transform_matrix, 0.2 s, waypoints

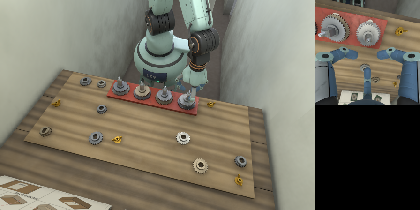R 280 211 134, 1 1 -100, 35 94 1, 46, tips 0 -31 133, 27 15 132, -27 16 132. Base. Camera 805 176 730, -58 -11 -81, -24 97 3
matrix: -0.938 0.347 0.008 0.280 0.347 0.938 0.005 0.211 -0.006 0.008 -1.000 0.134; gripper: 0.046; thumb: 0.000 -0.031 0.133; index: 0.027 0.015 0.132; middle: -0.027 0.016 0.132
base: 0.000 0.000 0.000

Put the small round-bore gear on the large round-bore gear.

matrix: -0.937 0.348 0.007 0.335 0.348 0.937 0.003 0.214 -0.006 0.005 -1.000 0.121; index: 0.027 0.016 0.132; middle: -0.026 0.016 0.132
